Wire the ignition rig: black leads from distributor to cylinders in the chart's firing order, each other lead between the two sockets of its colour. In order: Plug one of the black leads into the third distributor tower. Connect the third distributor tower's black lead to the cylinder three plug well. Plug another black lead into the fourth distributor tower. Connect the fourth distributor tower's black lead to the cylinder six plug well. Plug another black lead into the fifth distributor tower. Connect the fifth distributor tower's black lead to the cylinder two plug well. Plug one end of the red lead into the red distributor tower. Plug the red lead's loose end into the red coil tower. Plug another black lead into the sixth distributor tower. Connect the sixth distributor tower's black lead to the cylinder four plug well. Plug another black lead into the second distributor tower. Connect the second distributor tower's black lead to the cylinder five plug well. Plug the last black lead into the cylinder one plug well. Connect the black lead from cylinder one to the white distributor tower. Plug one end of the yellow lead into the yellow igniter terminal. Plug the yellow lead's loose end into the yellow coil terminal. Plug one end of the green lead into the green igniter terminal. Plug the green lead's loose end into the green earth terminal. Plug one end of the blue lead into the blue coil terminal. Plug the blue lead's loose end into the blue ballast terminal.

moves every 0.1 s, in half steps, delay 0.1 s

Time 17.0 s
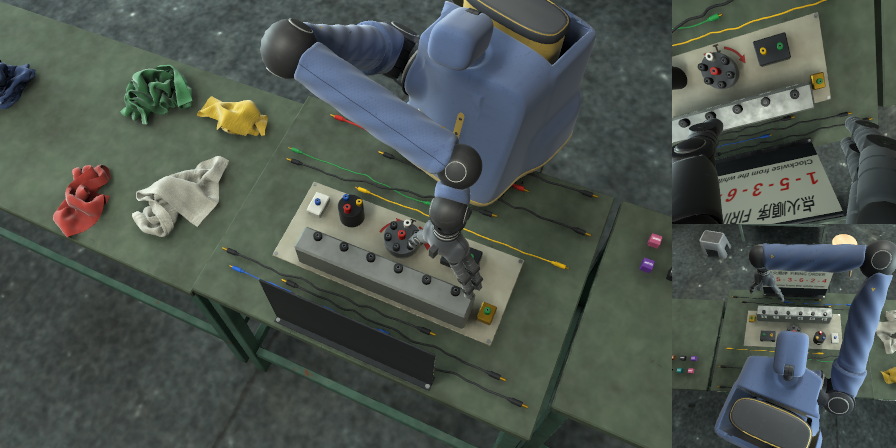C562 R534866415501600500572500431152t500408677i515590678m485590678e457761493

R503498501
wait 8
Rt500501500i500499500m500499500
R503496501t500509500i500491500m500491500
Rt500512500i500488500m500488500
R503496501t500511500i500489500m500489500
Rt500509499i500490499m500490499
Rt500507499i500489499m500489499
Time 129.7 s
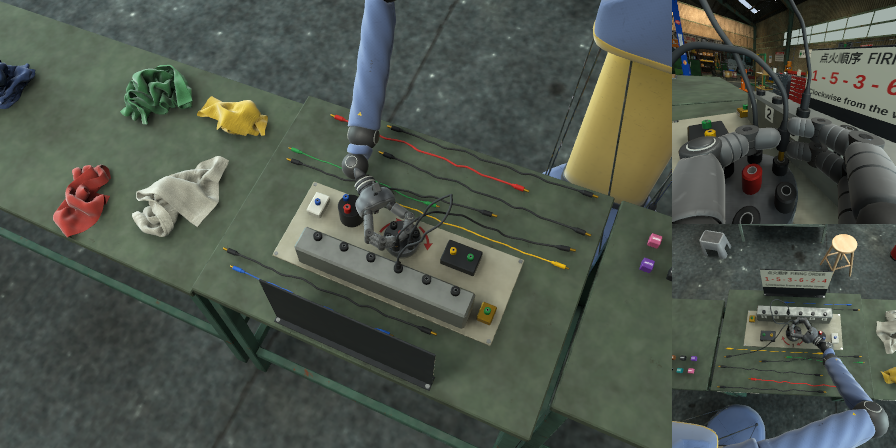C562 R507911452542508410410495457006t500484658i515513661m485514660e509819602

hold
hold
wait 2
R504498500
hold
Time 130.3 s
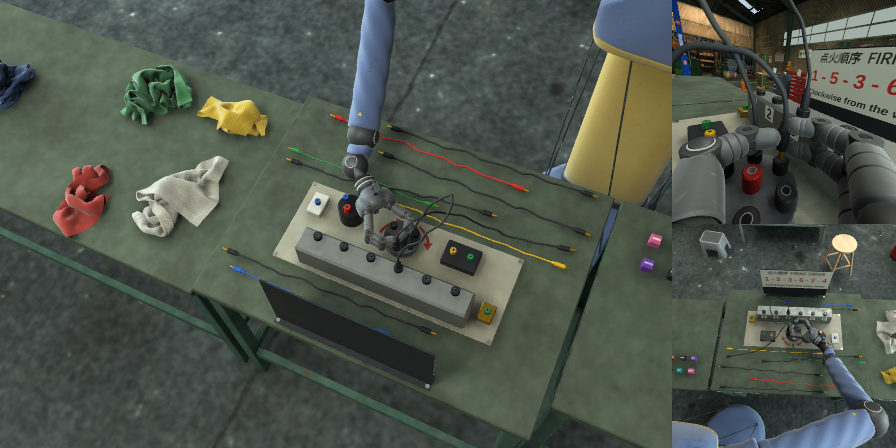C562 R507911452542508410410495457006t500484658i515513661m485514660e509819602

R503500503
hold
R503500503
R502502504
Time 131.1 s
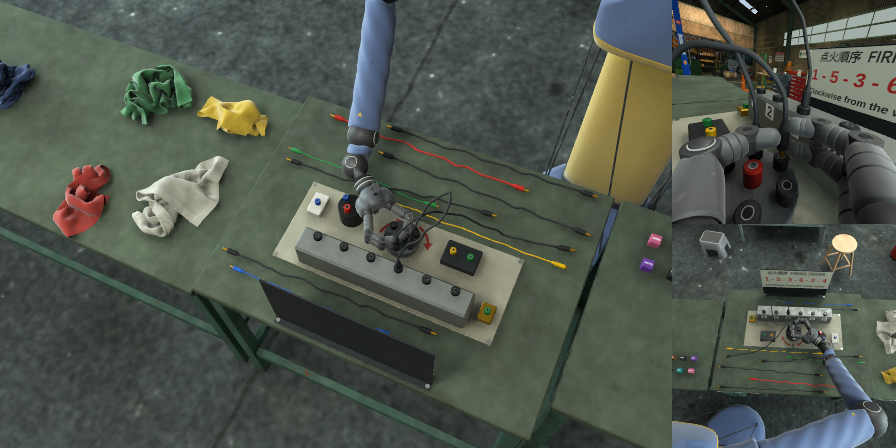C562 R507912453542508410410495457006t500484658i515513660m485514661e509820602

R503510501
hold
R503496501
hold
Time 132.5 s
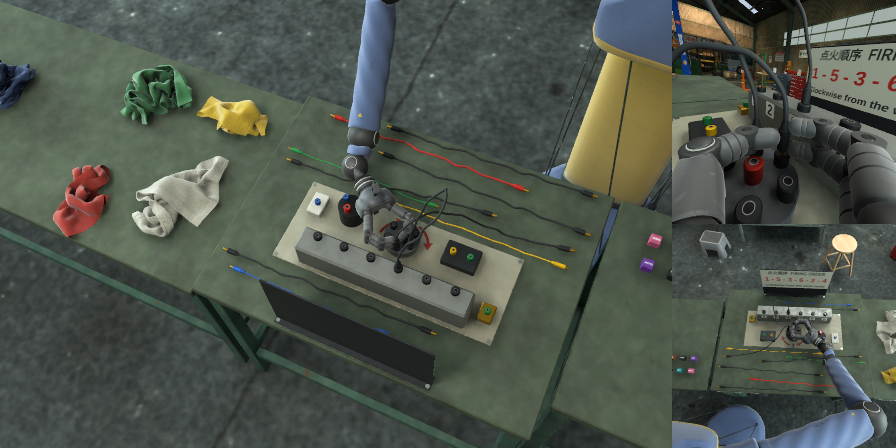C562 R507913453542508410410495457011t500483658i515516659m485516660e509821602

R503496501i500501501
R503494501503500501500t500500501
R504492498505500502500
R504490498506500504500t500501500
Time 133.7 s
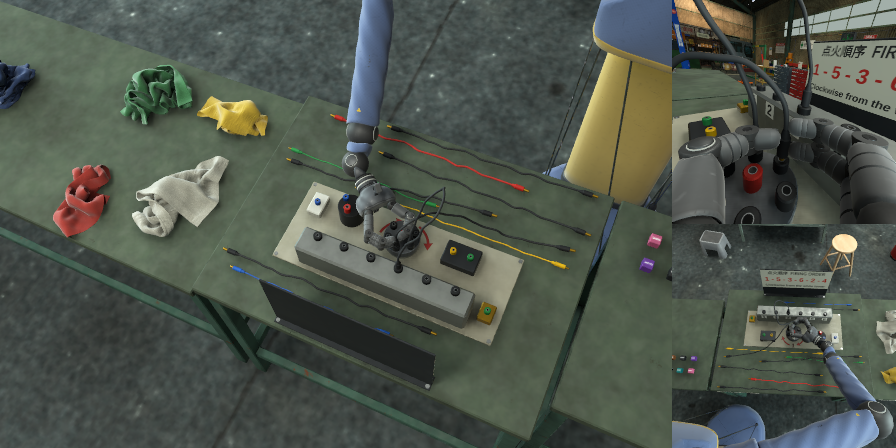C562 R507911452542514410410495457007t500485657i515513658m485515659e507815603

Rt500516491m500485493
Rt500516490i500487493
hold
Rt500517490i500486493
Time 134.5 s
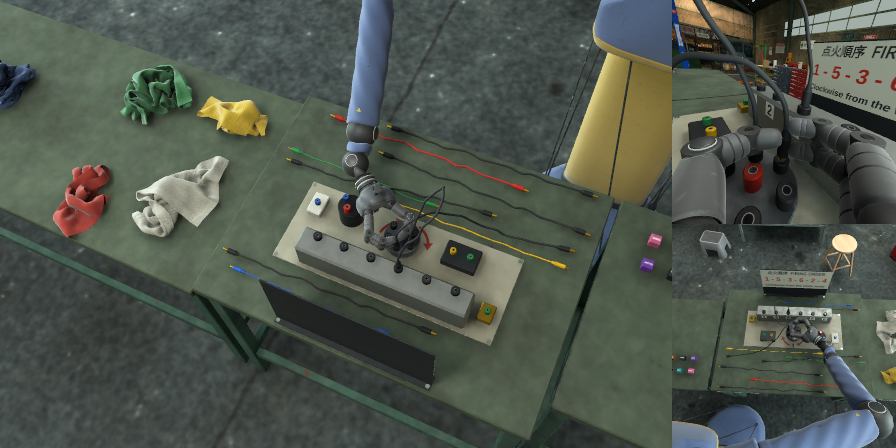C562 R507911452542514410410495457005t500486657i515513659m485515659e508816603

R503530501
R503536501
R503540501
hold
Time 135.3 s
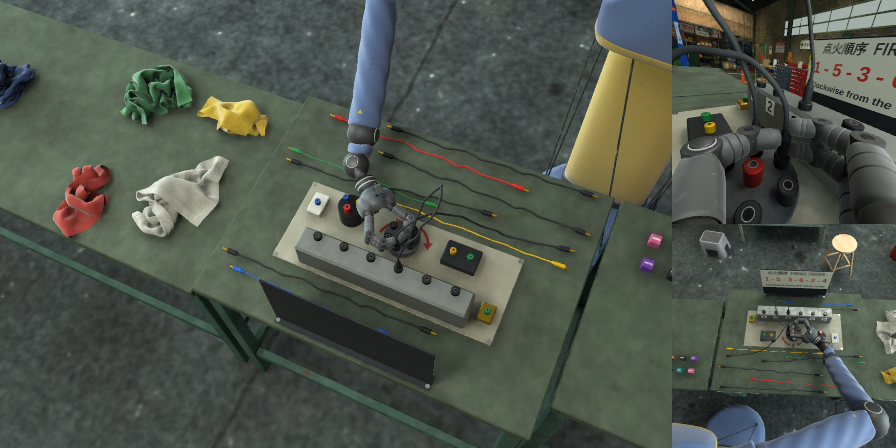C562 R508913452542514410410494457005t500486657i515513659m485515659e508817602

R502504499
hold
hold
R502502499
R502500499
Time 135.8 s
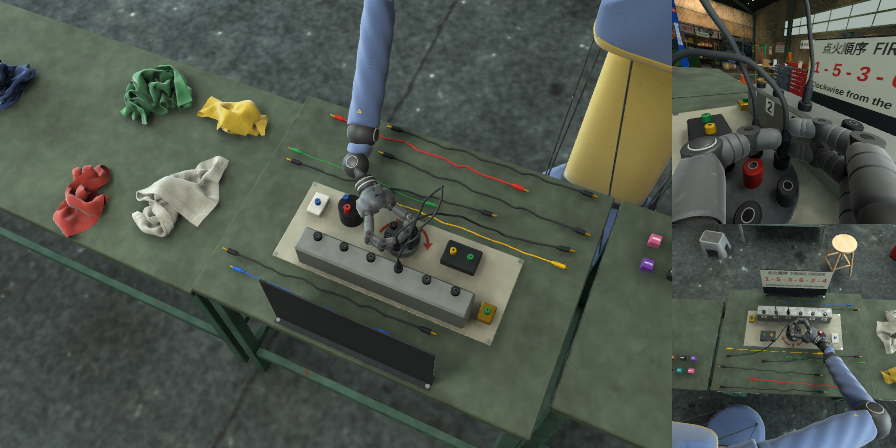C562 R508913452542514410410495457005t500486657i515513659m485515659e508817603

R502496499
R502494499
hold
hold
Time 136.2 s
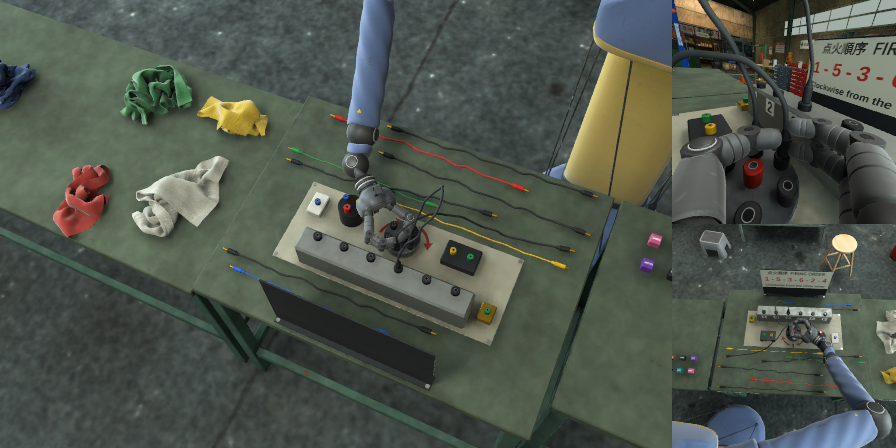C562 R507913452542514410410495457005t500486657i515513659m485515660e508817603

R504502498
R504506498m500484492e502510484
R502504499t500511494i500490495m500489495
R502502499t500501499i500499499m500497498
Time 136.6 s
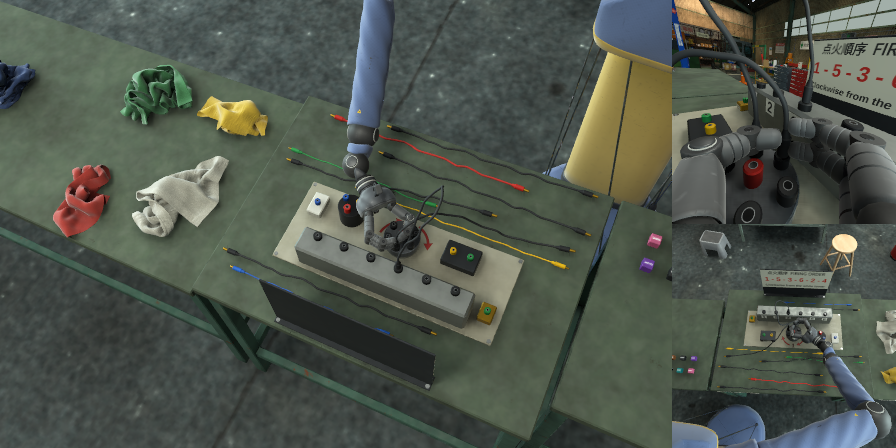C562 R508913452542514410410495457005t500486657i515513659m485515660e508817602

Rt500494501i500505500m500503500
R503500501t500494502i500506501m500504500
R501496508t500494502i500506501m500504501
R496490517i500503501
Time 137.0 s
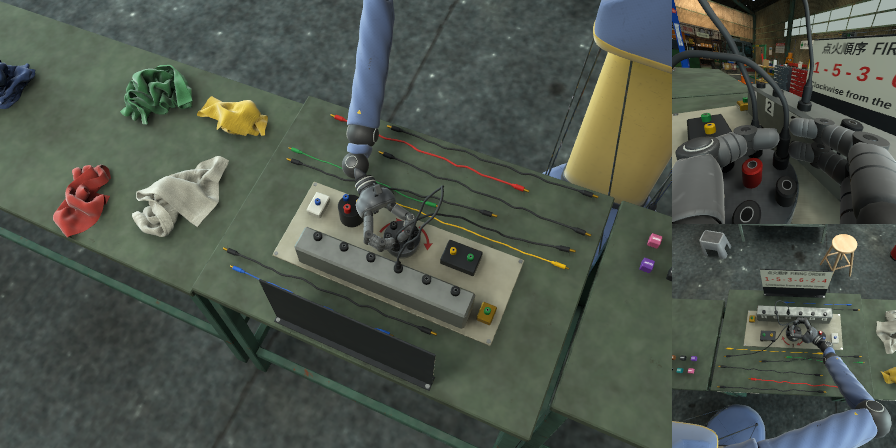C562 R507913452542514410410495457014t500481658i515517660m485518660e508816603

R490486528t500499500
R490486533
R494490522t500501500
hold
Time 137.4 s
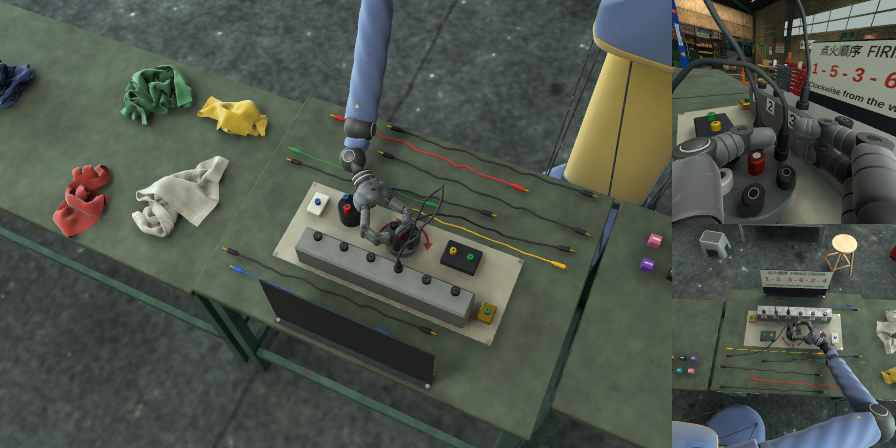C562 R505911458542514410410495457018t500479658i515519660m485519660e507814607

hold
hold
R492488517496500506500
R480478539493498514500
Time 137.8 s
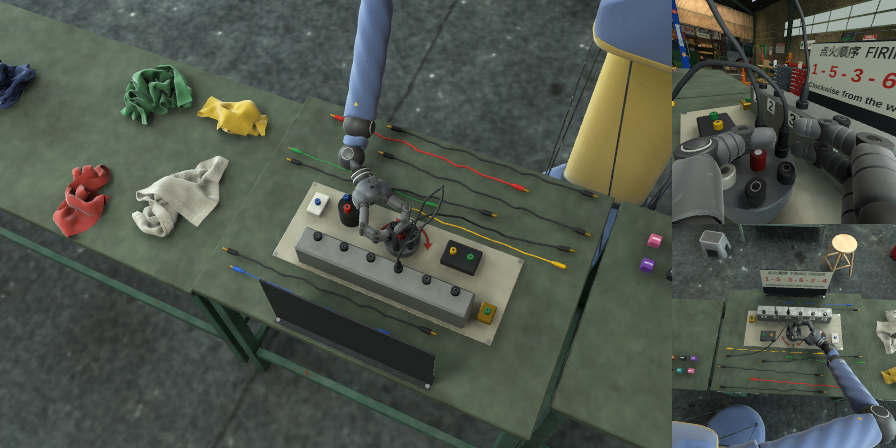C562 R505911458542514410410494457018t500479659i515519660m485519660e507813608

R473470559489496526500
R476466571484494539500
R495472576479490557500e495452539
R518482573475486569500
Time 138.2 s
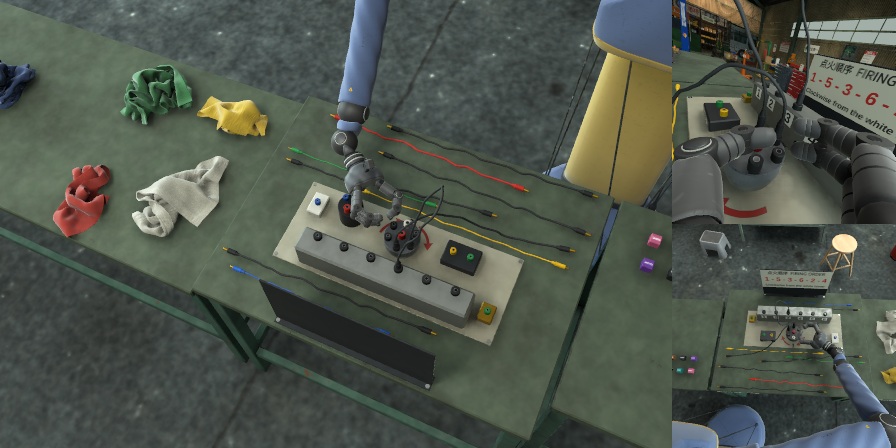C562 R499905472541515410416468456017t500479659i515519660m485519660e506803618

R530486566473484574500
R538492560474482576500
R545494550475482574500
R549496544478480572500
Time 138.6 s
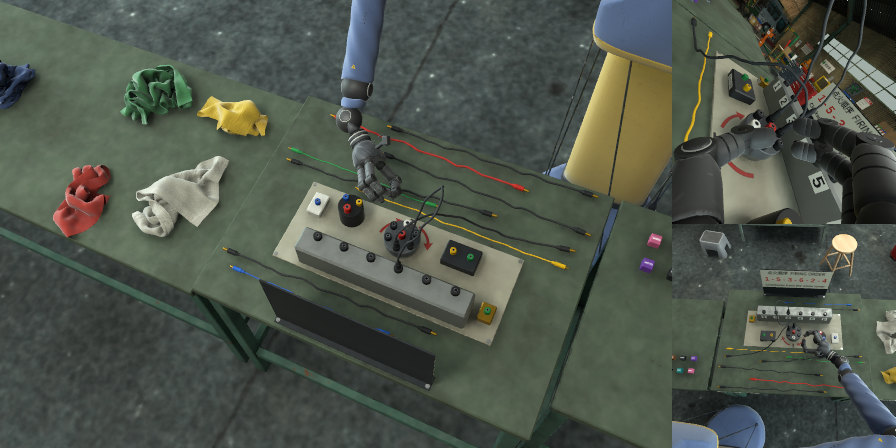C562 R506903486541521411454421460017t500479659i515519660m485519660e507793628

R555498531482478571500
R561500520486478569500
R571502509490474569500
R578502500493472570500
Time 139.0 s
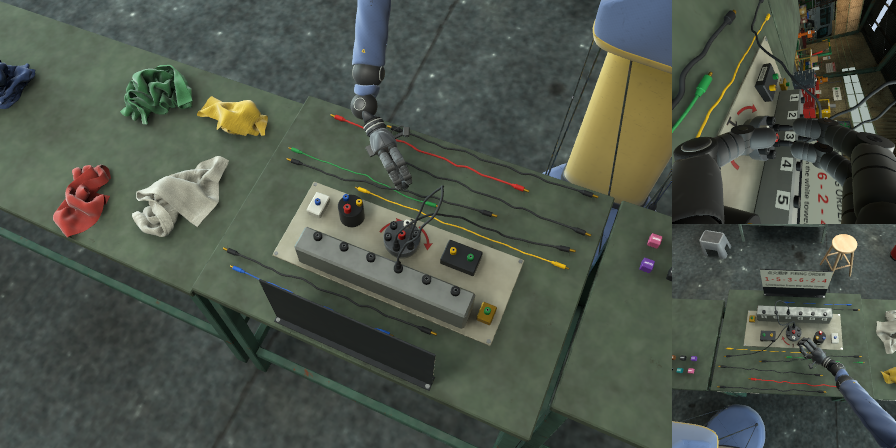C562 R518904492540532414508405468017t500479659i515519660m485519660e508786634

R583500491495468570500e498474505
R588502487500466567500
R595504477503462568500
R598504474504458566500
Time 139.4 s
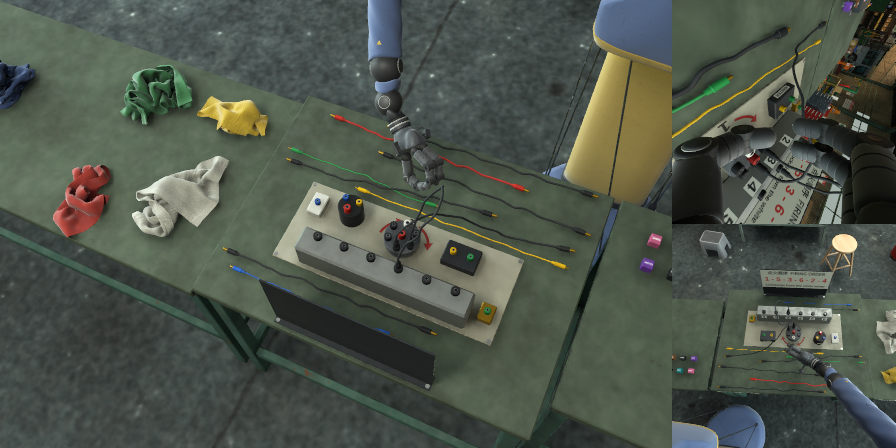C562 R536906490538551423561423480017t500479659i515519660m485519660e508782634

R595504468506456560500
R598506465509456557500
R598506460512454554500e474510409
R602506459513452551500e473508379
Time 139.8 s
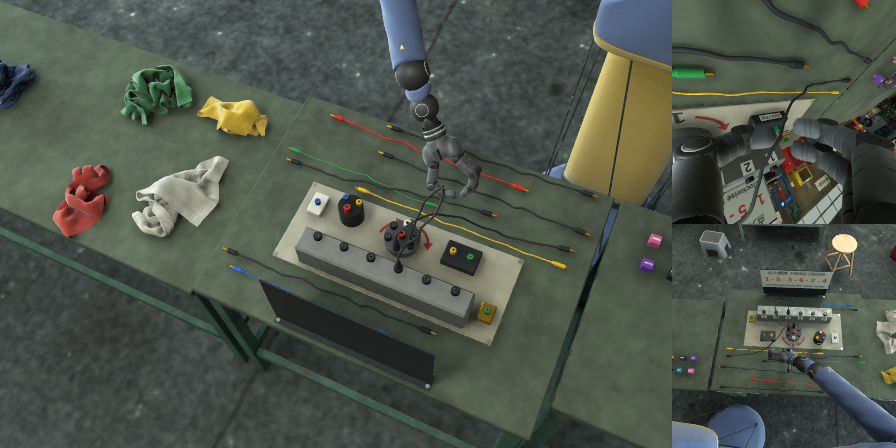C562 R557908483533570437591459503017t500479659i515519660m485519660e503784620

R599506458515450546500e478522370
R597508457515450541500e486538365
R591508459516452537500e495552365
R582506463515456531500e507556367
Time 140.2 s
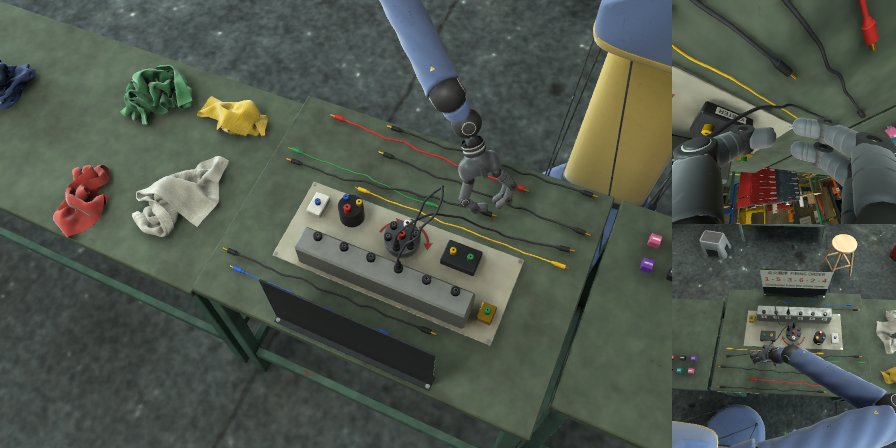C562 R578911474527586456593490536017t500479659i515519660m485519660e500792590

R577508465515458526500e512548365
R573510467516460522500e518528353
R571510468518460521500e523512345
R571510468515460520500e534504344
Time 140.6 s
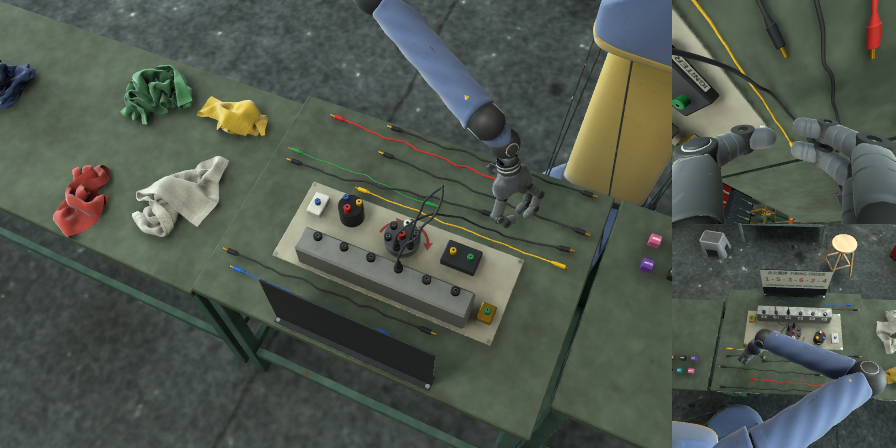C562 R594914467521594474577501564017t500479659i515519660m485519660e504799558

R572514470516460517500e544502347
R569516468518460516500e551498348
R567518469517462515500
R563530473518464512500
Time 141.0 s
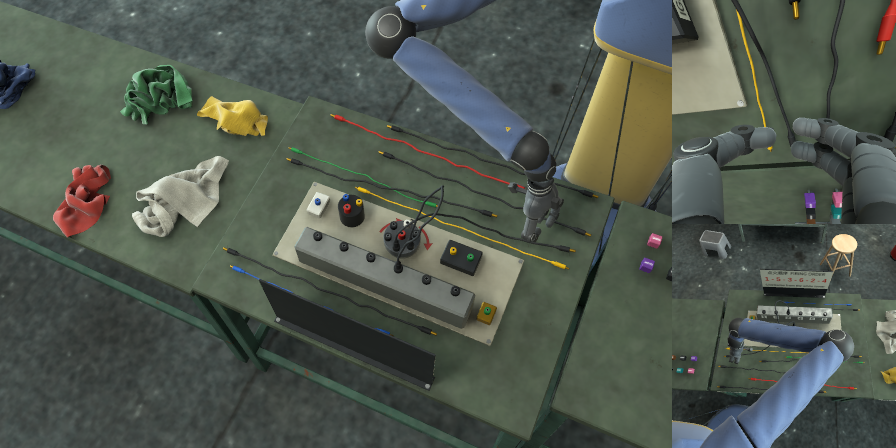C562 R608917460514599490553501585017t500479659i515519660m485519660e515799525

R558546478517466510500
R539554485511476506500
R517550495
R503532501
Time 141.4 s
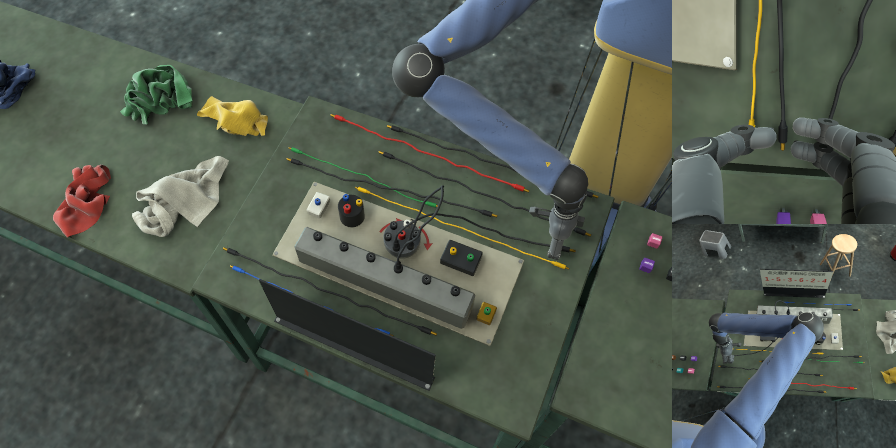C562 R618928456509600503534494594017t500479659i515519660m485519660e526805509

hold
R501500502
hold
hold
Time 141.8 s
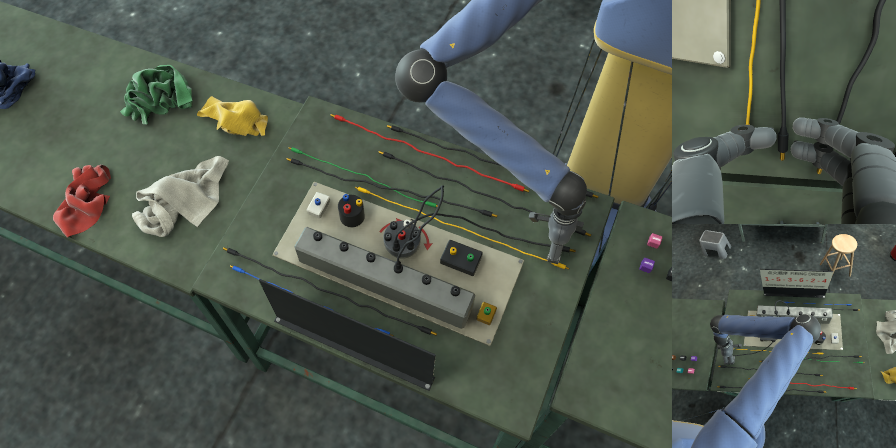C562 R618931456509600502534495594017t500479659i515519660m485519660e526807509

hold
hold
hold
hold
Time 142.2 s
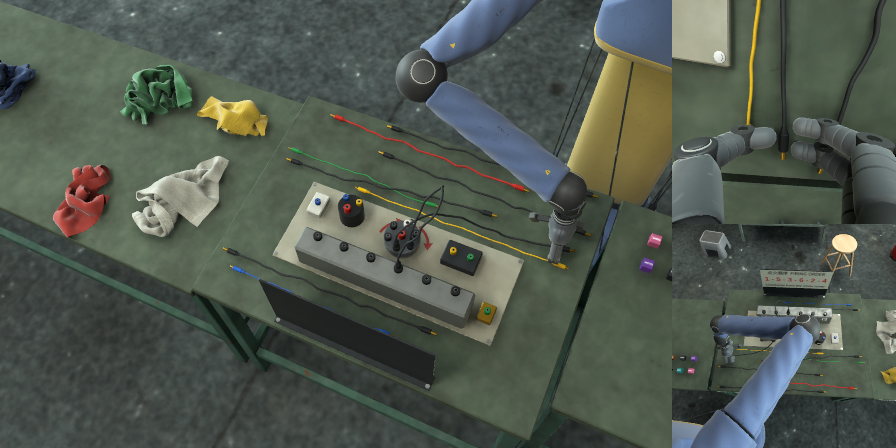C562 R618931456509600502535495594017t500479659i515519660m485519660e526807509

hold
R504500500
R506502499501498502500
R508504499
R508504499500498500500
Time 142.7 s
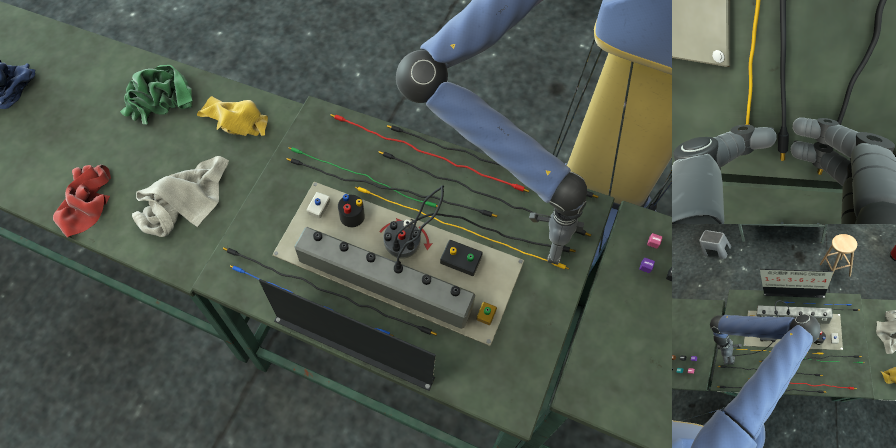C562 R618932456509600503534495594017t500479659i515519660m485519660e527807508

R509504501500496500500
R509504501
R510504498
R510506498
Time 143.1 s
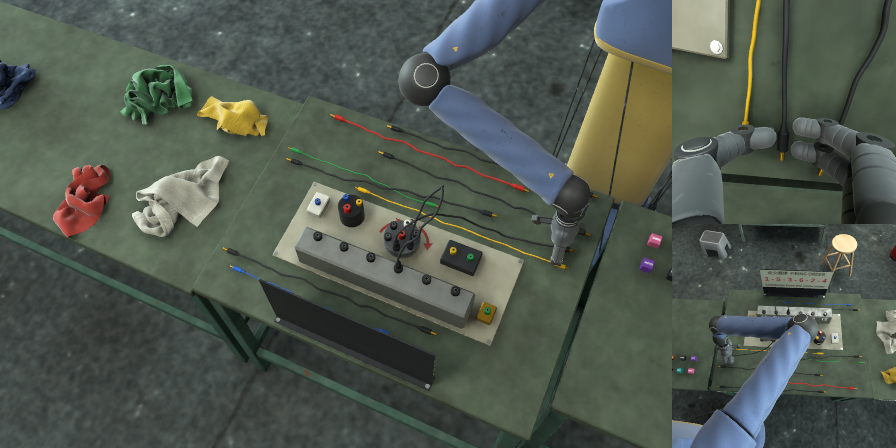C562 R620933456509600503532494595017t500479659i515519660m485519660e529808507

R510506498
R508504499
R508504499
R509508501
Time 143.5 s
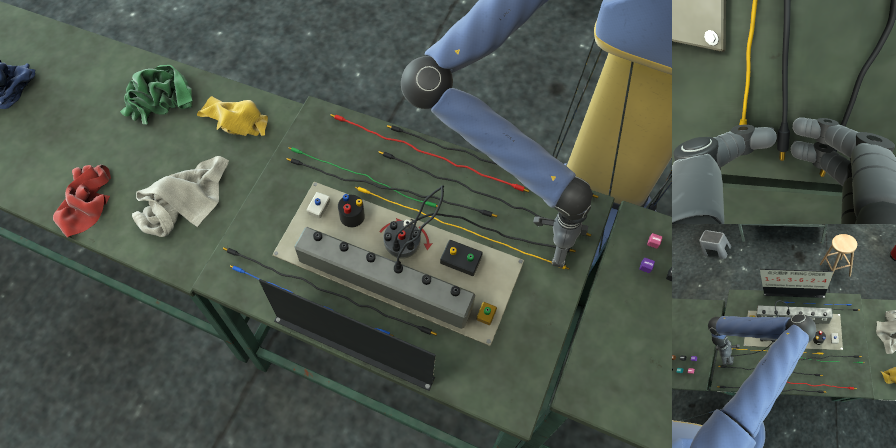C562 R621935455508600503532495595017t500480658i515519660m485519660e530809506

R501498502
hold
hold
hold
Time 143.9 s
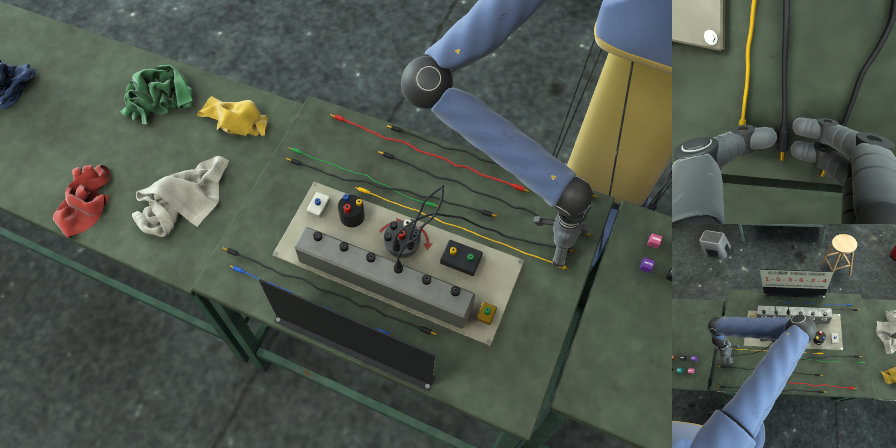C562 R621935455508600503532495595017t500480659i515519660m485519660e529809506

hold
hold
R503500501501498502500
hold
hold
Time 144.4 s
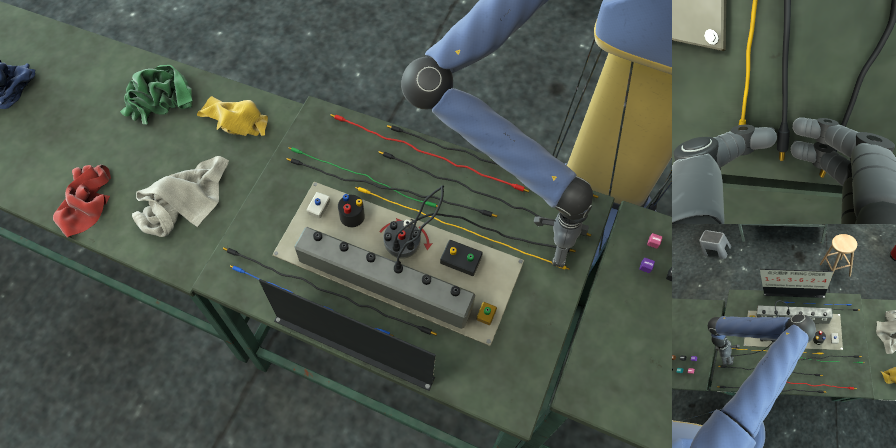C562 R621935455508600503531495595017t500480659i515519660m485519660e530809506

R504498509
R508498518
R511502526
R513504531500502500500
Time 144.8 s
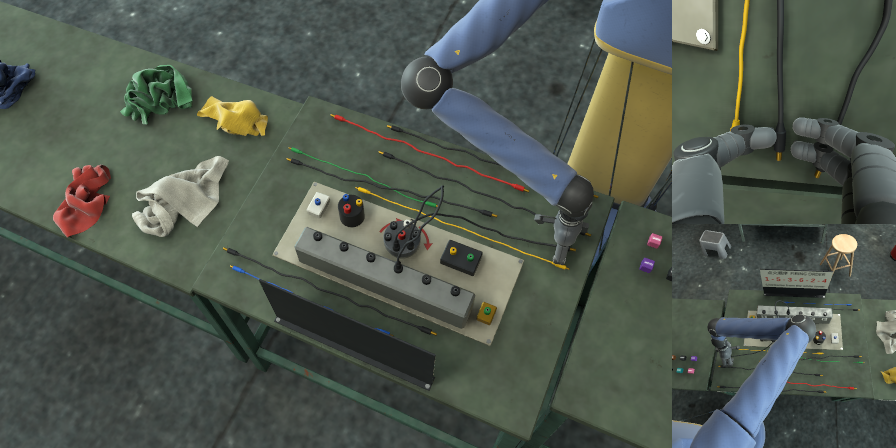C562 R622935459508600503531495595017t500479659i515519660m485519660e529810507

R513504531
R512504529
R512502528
R510500524
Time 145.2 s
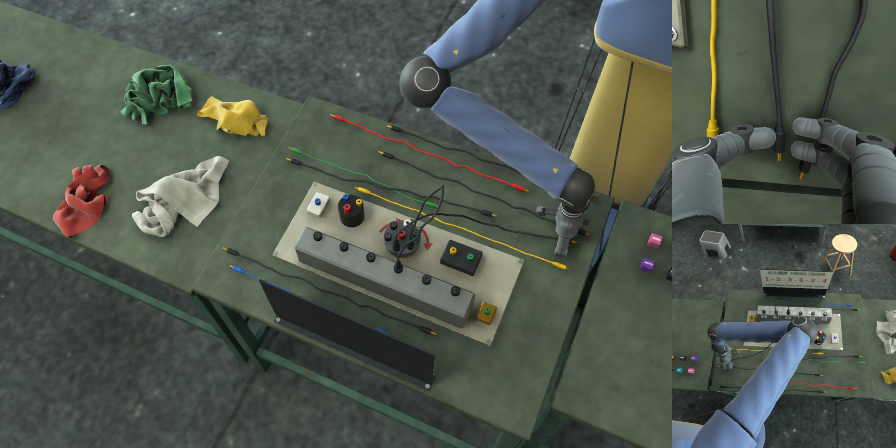C562 R624935464508600502532495595018t500479658i515519660m485519660e529812509

R505498513
R500496500
Rt500501501m500499500
hold
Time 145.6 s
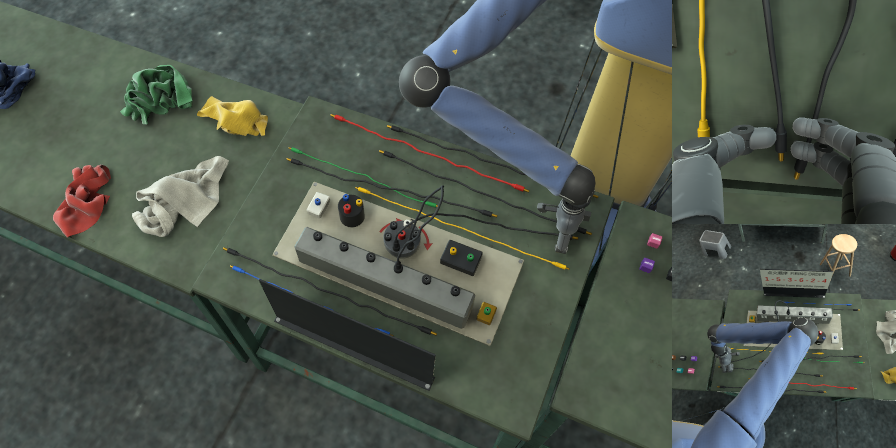C562 R624935465508600503532495595017t500479659i515519660m485519660e528812509

hold
hold
hold
Rt500500499m500501500
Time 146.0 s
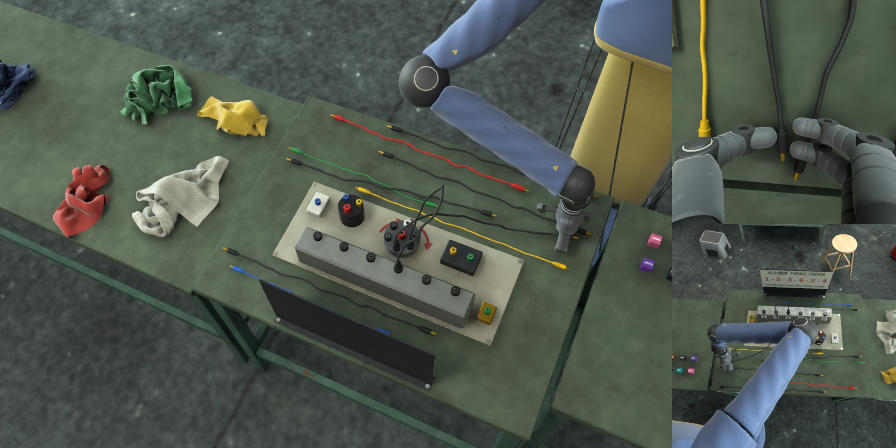C562 R624935465508600503532495595017t500480659i515519660m485518660e528812509

R506498498499494498500
R507500497499488498500
R508502499500490500500
R510504498
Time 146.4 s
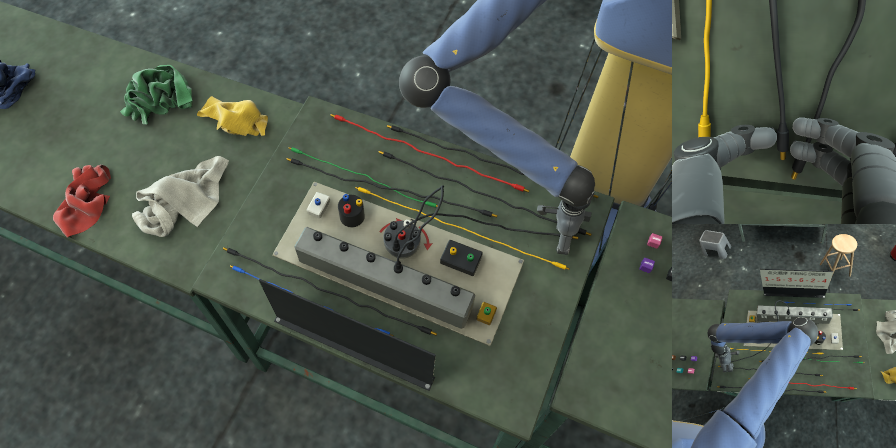C562 R625936465509600503526495596017t500480658i515519660m485519660e529812509

R503498501
hold
hold
hold
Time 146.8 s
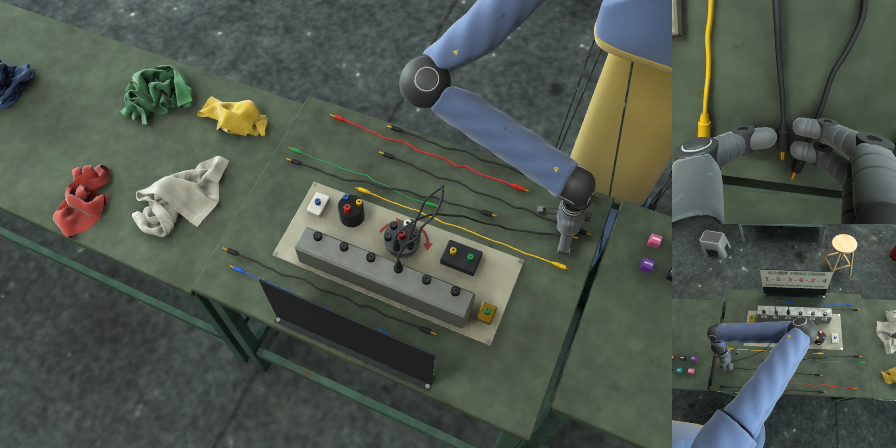C562 R625935465509600503526495596017t500480658i515519660m485519660e529812509

hold
hold
hold
R503500501
hold
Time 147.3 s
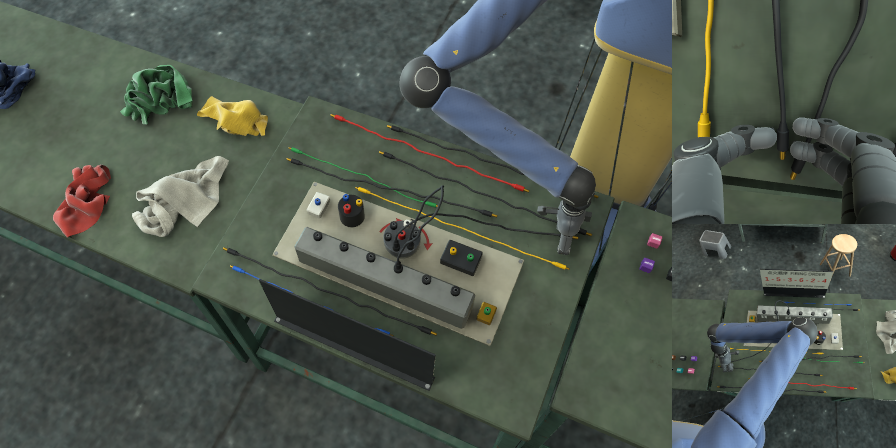C562 R625935465508600503526495596017t500480658i515519660m485519660e529812509

hold
R504500500504500498500
R506500499510500498500t500504500i500496500m500496501
R506500498512500497500t500505500i500495500
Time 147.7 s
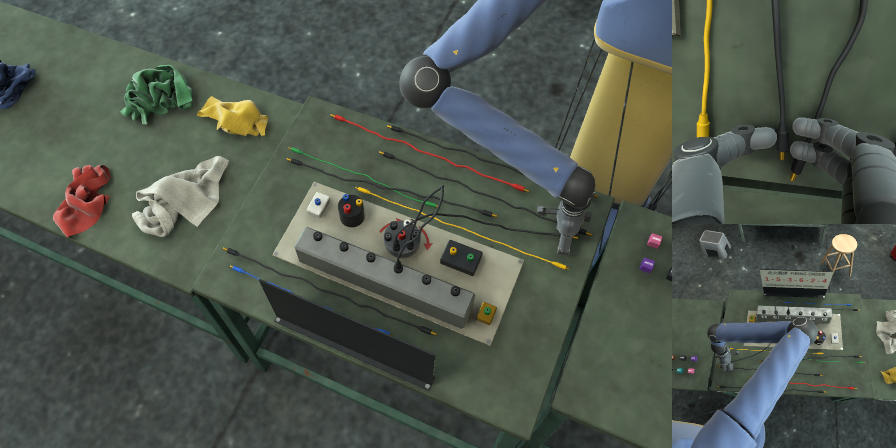C562 R625936465510599506526492596017t500480658i515519660m485519660e529812508

R507502497510500498500i500495500m500495500
R506502499t500498500i500495500m500498500
Ri500495500m500500499
Rt500500499i500499499m500498499
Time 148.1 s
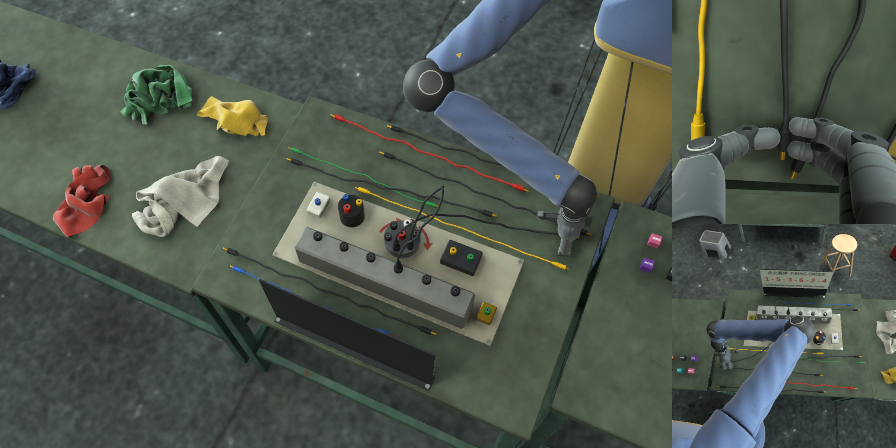C562 R626936465511599511526486596009t500483658i515514660m485515660e531812506

Rt500505498i500498498m500496498
Rt500508497i500496497m500494498
Rt500508497i500495497
Rt500505498i500496498
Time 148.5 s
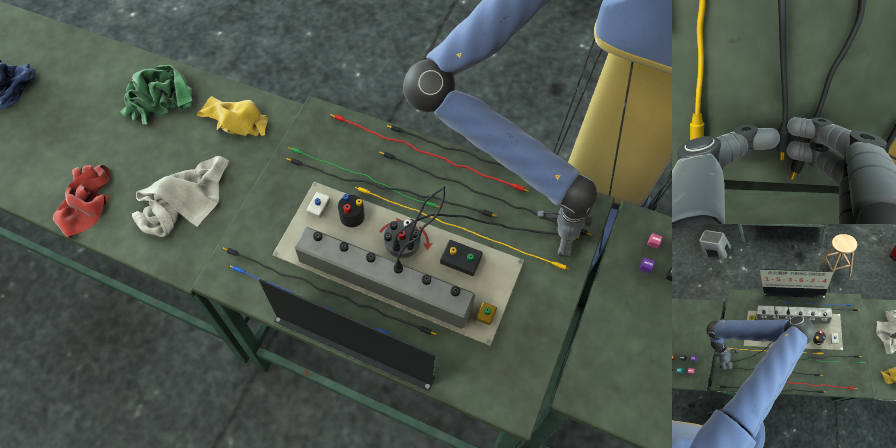C562 R626936465511599511526486596007t500484657i515513660m485514659e531812506

Rt500502499i500498499m500497499
R503496501500502500500
R503476501501506502500
R500452500501510502500
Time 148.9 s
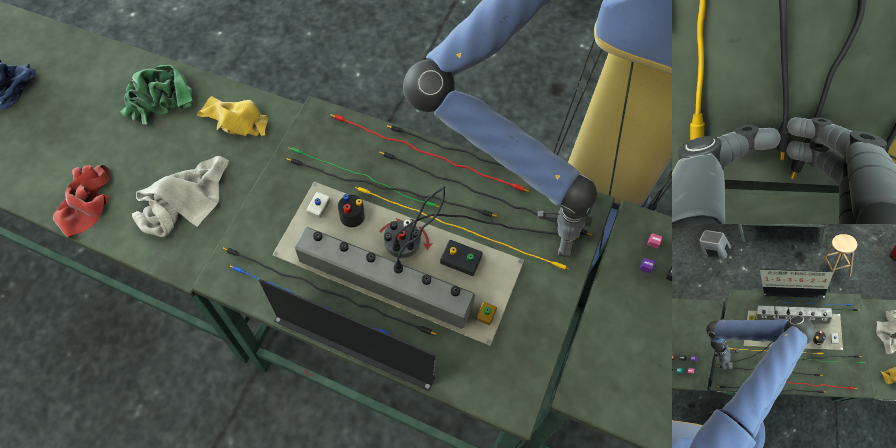C562 R626935465511599511527486595007t500484658i515513660m485514660e530811506

R493430503501518502500
R481418510501526502500e464446524
R452426520497538499500e443436559
R428444530497550497500e426454603
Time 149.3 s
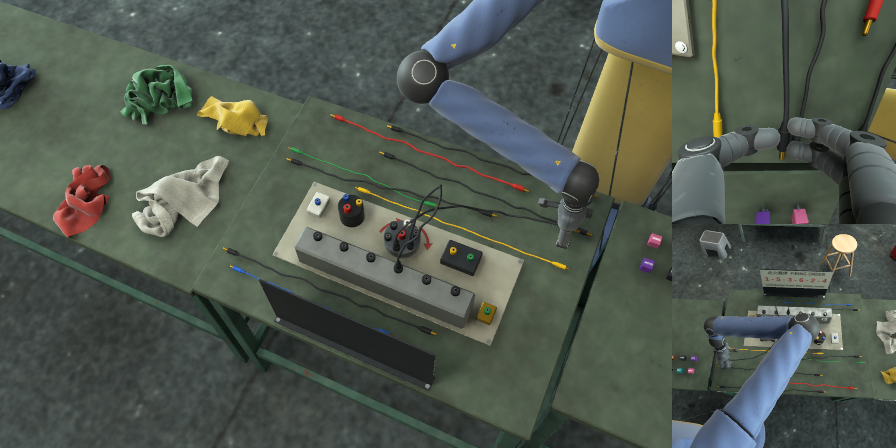C562 R622920466512599509543487590007t500484658i515513660m485514660e522800513

R413456537496554495500e424470632
R409464536495554493500e429476645
R413470535496554491500e440478649
R415472534496552491500
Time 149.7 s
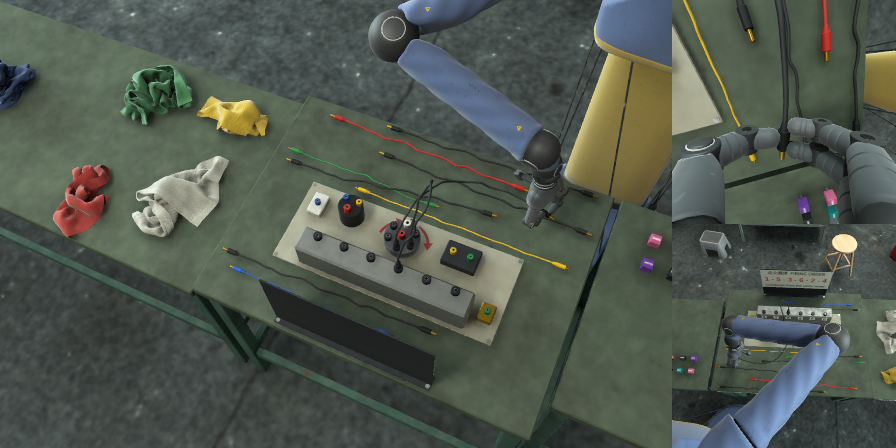C562 R603911473518598499575487565007t500484658i515513660m485514660e507794543

R413474535496552491500
R411478536497552488500
R407478537498552486500
R403478539499554483500e489474654
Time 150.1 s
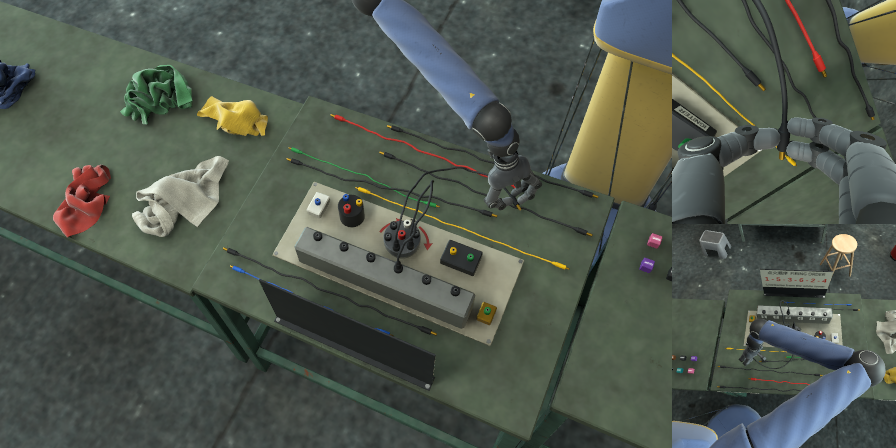C562 R582906481524596489593481531007t500484658i515513660m485514660e500790577

R400478540501556482500e496468654
R393476541500560480500e506470654
R390478542501560476500e516474645
R388478543502560473500e521472632
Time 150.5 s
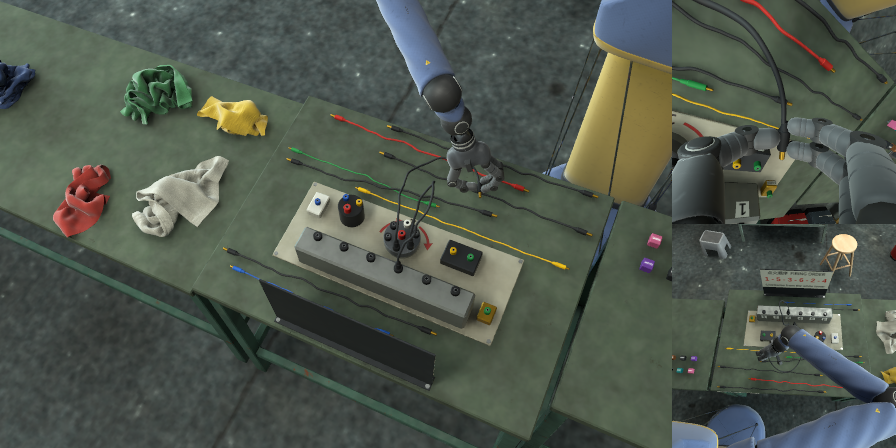C562 R559901490530592477594467489007t500484658i515513660m485514660e501783609

R384480545504560472500e525470620
R385480542503558471500
R384480538506558467500
R383480537507558465500
